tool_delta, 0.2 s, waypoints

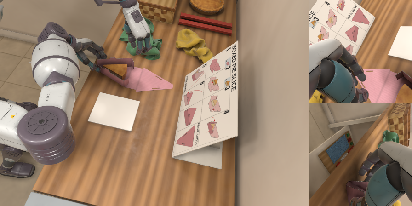R -166 822 759, 64 74 -23, 17 16 97, 47, tips 22 28 153, 30 103 154, 6 87 154. L -2 681 739, 3 99 13, -68 -8 73, 16, tips 22 -40 153, 30 -77 155, 6 -76 154. Camera 857, 9 82 56, 99 -10 0

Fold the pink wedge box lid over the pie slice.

R500500500500500500498t500501500i500500500m500500500 L474463501500500500501t500499500i500500500m500501500
